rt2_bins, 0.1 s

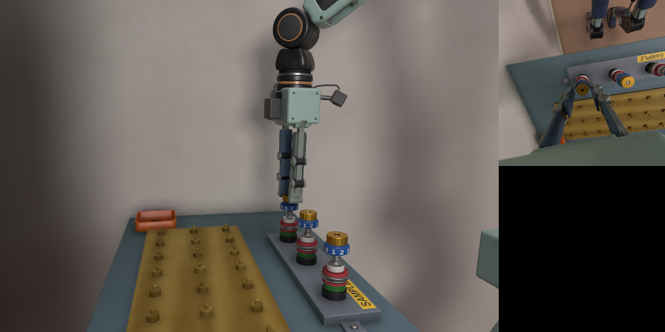R 359 -275 969, 1 0 -100, -10 100 0, 36. Base. Camera 568 377 1125, -19 -97 -17, -98 20 1

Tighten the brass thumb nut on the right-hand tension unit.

0 128 128 128 128 128 169 188 128 128 128
